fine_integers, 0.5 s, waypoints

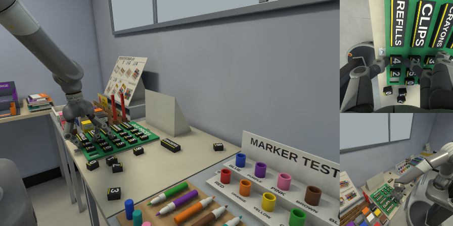R 412 361 891, 8 -1 -100, 99 -12 8, 34, tips 0 -31 176, 30 108 170, 0 27 178, -30 95 176. Base. Camera 152 -437 1253, 64 70 -32, 73 -68 -3
41192,36072,89137,23081,20412,786,3402,0,-3064,17590,3034,10794,17037,0,2668,17813,-3034,9506,17625,0,0,0

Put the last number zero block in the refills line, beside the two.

40294,33262,91464,22530,21034,827,4700,0,-3668,17591,3034,12169,15925,0,3411,17814,-3034,12046,16053,-4,0,-3
